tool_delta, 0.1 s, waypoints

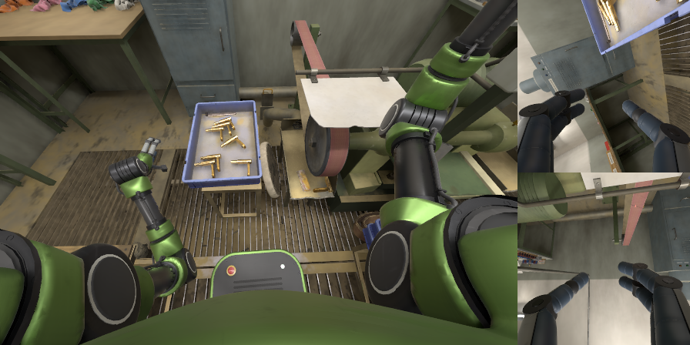R 486 72 566, 7 51 86, -100 6 5, 41, tips 0 -30 145, 12 28 147, -12 28 147. L -448 575 483, -6 27 96, -41 87 -27, 51, tips 0 35 145, 12 -34 147, -12 -34 147. Base. Head -4 58. Camera 1284, 0 85 53, 100 0 0

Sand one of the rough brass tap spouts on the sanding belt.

R483612553494526481501t500500500i500500500m500500500 L500500500500501500501t500499499i500500499m500500499 B500500501 E495499
